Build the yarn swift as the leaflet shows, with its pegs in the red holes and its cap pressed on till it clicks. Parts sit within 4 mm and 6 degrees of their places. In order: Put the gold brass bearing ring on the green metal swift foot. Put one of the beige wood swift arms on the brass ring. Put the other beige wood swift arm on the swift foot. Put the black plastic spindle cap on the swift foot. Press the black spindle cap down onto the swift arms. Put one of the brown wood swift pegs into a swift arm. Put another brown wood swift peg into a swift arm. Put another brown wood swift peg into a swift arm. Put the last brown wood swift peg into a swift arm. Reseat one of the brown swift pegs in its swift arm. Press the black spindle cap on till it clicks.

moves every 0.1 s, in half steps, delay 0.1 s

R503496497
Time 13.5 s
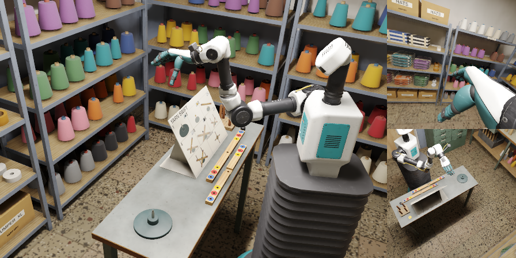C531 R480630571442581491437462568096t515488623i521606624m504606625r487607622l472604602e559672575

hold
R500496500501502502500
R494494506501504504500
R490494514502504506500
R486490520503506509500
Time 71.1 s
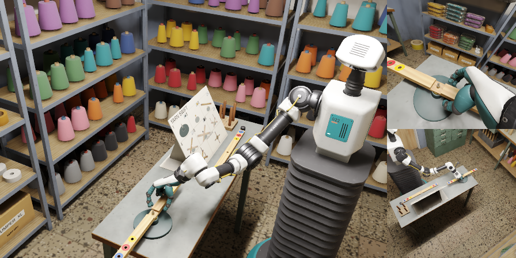C531 R481741506484591461407498535046t515517624i524578625m507577625r490541562l478540556e574720564

R503468503t500501500i500499500m499499500r500499504l501499503
R510448501500498500500t500505500m500498500r500499502
R520436499501496499500t500501500m500499500r500500502
R548448501501490499500l500500501
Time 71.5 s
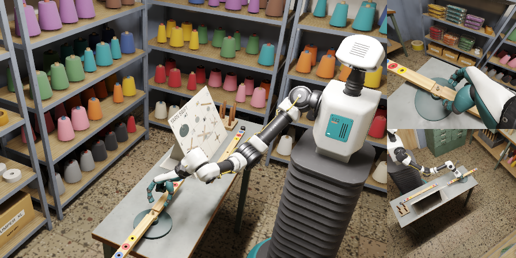C531 R482733506484591461406499535042t515519624i524576625m506576625r490540565l479539559e573719564

R579474506501482499500
R601490507501476499500
R605490508501474499500
R605492505501476499500
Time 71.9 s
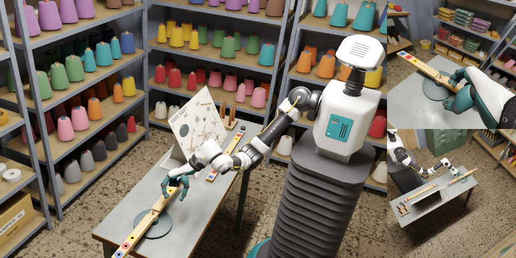C531 R499728507490591461402499522043t515518624i524576625m506576625r490541566l479539560e577724569

R605492505501476499500
R605492505501476499500
R603492504503474497500
R601492504503476497500
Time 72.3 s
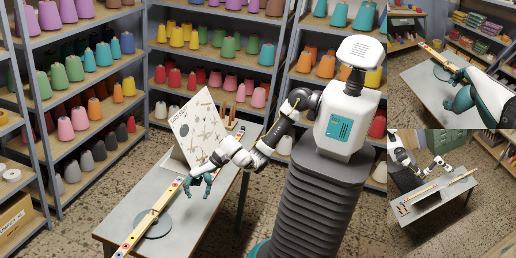C531 R521727508497592460400499505043t515518624i524576625m506576625r490541566l479539560e586732575

R595492504501478499500
R577494503501482499500
R555494502501486499500
R533496500501492499500
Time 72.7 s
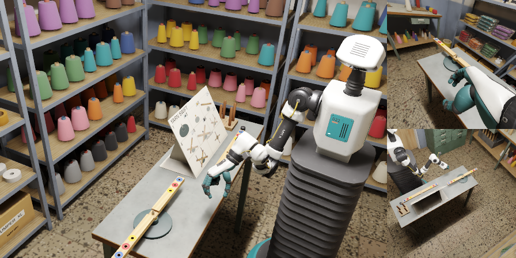C531 R539726509504592462400500490043t515518624i524576625m506576625r490541566l479539560e598737574

hold
hold
R503496500
hold
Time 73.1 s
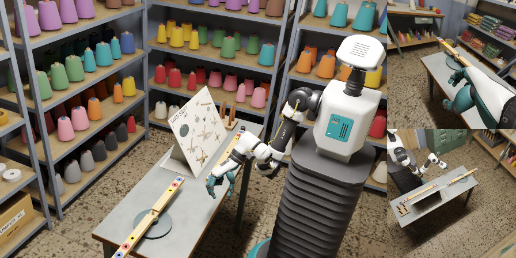C531 R541726509505592462401500488043t515518624i524576625m506576625r490541566l479539560e600738573

B499500495
B496501485
B492503473
B488504462
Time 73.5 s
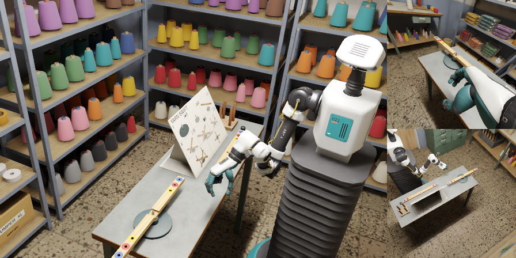C531 R540726513504593462400501491043t515518624i524576625m506576625r490541566l479539560e601738575

B485505451
B482506442
B480507435
B479508431
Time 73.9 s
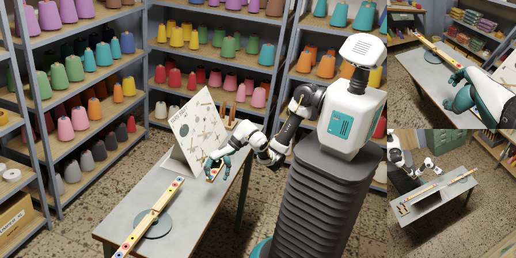C531 R539726539498592462400501507043t515518624i524576625m506576625r490541566l479539560e608738589

B478508426
B478508425
B478508425
B478508426
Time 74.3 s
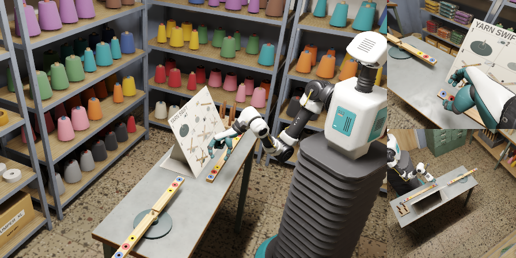C531 R545726579488592464405501532043t515518624i524576625m506576625r490541566l479539560e626738611

B479508431
B482507439
B484506446
B487505455
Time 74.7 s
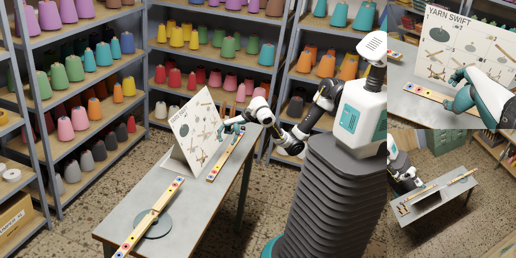C531 R555725605482592466412500548043t515518624i524576625m506576625r490541566l479539560e638738621

B490503467
B493502478
B497501490
hold
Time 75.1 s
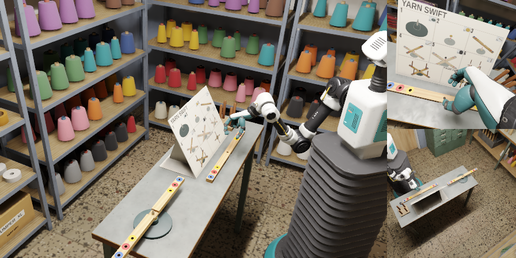C531 R562725618479592468417500556043t515518624i524576625m506576625r490541566l479539560e648738628

hold
hold
hold
hold
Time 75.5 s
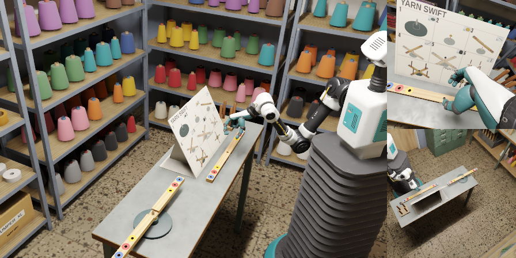C531 R561726618479592468417501556043t515518624i524576625m506576625r490541566l479539560e648738628

R504506506500498500500
R505518514500494500500
R509532524500490500500
R511542532500488500500
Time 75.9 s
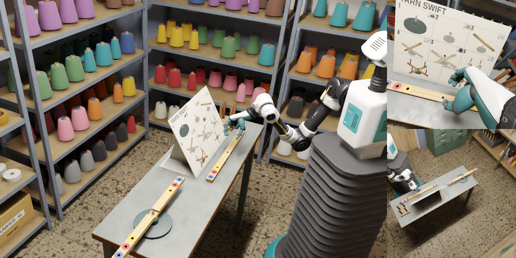C531 R562729620480592468415501553043t515518624i524576625m506576625r490541566l479539560e650738632

R510550538502486500500
R510550538502486502500
R509542530500488502500
R507528520500490500500
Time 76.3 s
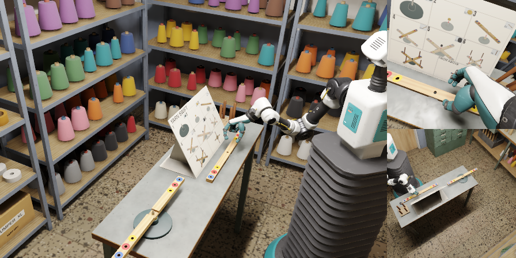C531 R564740628483593467411500545043t515518624i524576625m506576625r490541566l479539560e659735654

R504514510
hold
hold
hold
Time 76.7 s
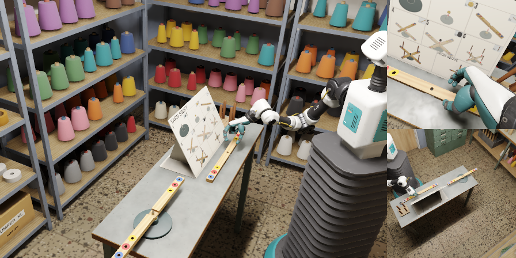C531 R564743630484593466409500542043t515518624i524576625m506576625r490541566l479539560e663732664

hold
hold
hold
R500498498
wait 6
R494504488
R489512478
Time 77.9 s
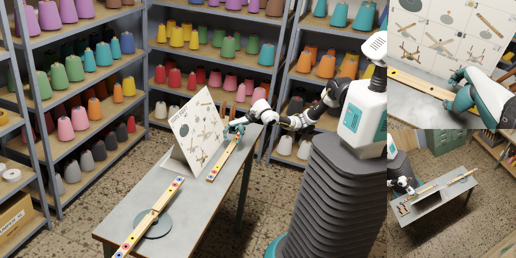C531 R564743630484593466409500542043t515518624i524576625m506576625r490541566l479539560e663732664

R489520476
R493522482
R496524488
R498524496500500500500
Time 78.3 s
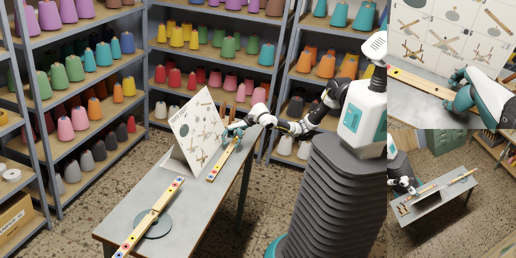C531 R562747626485593466409500542043t515518624i524576625m506576625r490541566l479539560e663737653

R500522498
R502518500
R502510498
hold
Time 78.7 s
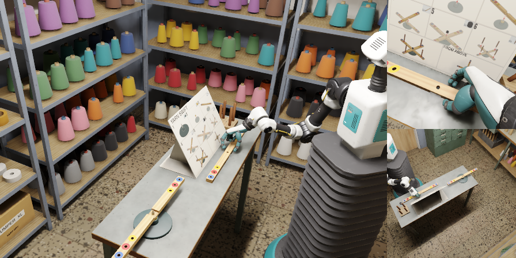C531 R562752626485593466409500542043t515518624i524576625m506576625r490541566l479539560e664738651

hold
Rt500504500i500496500m500495500
hold
Rt500504500i500496500
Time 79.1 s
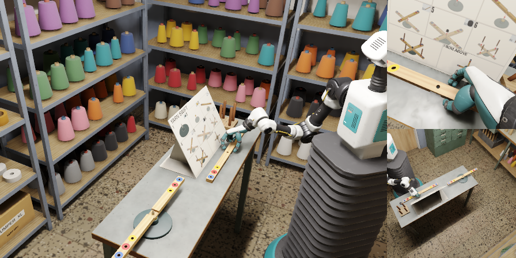C531 R562752626484593466409500542039t515520624i524574625m507574625r490541566l479539560e665738651

Rt500504500i500496500m500495500
Ri500496500
Rt499500500i500496500m500496500
Rt500498500i500496500m500496500
